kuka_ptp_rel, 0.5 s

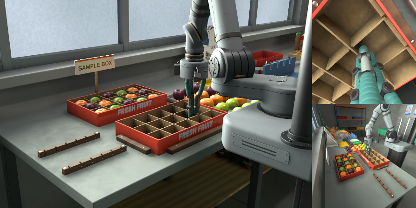R joints -22 49 19 136 -8 30 -33, 431 -60 37, -2 0 -100, -1 -100 0, 7. Torso joints 693. Base. Camera -339 911 497, 66 -67 -33, -71 -71 1

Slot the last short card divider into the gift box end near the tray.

PTP_REL {A1 -0.03, A2 0.15, A3 0.04, A4 0.32, A5 0.34, A6 -0.60, A7 -0.12}
GRIP(22.5)
